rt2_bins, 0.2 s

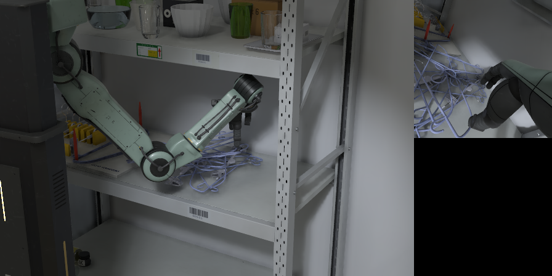R 569 -300 177, 17 11 -98, 87 45 20, 83, tips 20 5 149, 31 107 150, 8 107 150, -13 49 80. Base. Camera -1274 -1101 901, 84 41 -35, 44 -90 -1

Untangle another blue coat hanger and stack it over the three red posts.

0 131 132 128 128 128 130 53 128 124 128 128 132 128 128 133 128 128 128 128 128 128 128
